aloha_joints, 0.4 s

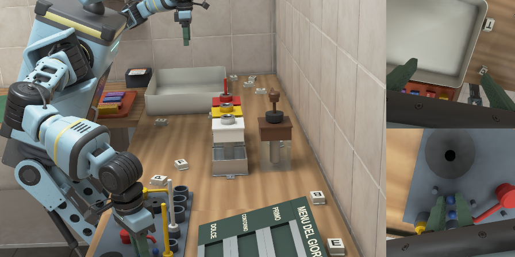R joints 132 98 -129 68 -76 66 -68, 302 -739 23, 11 8 -99, -57 82 0, 18. L joints 122 78 -72 117 104 -112 41, 383 404 291, 0 0 -100, -2 -100 0, 110. Torso joints 424. Base. Camera 481 -1792 684, -4 94 -33, 100 2 -6
[2.132, 1.361, -1.255, 2.042, 1.812, -1.949, 0.717, 1.00, 2.308, 1.705, -2.244, 1.184, -1.326, 1.159, -1.179, 0.16, 0.424, 0.000, 0.000, 0.000]

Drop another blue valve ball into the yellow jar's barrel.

[2.132, 1.362, -1.255, 2.043, 1.812, -1.949, 0.716, 1.00, 2.311, 1.720, -2.204, 1.199, -1.355, 1.193, -1.167, 0.00, 0.424, 0.000, 0.000, 0.000]
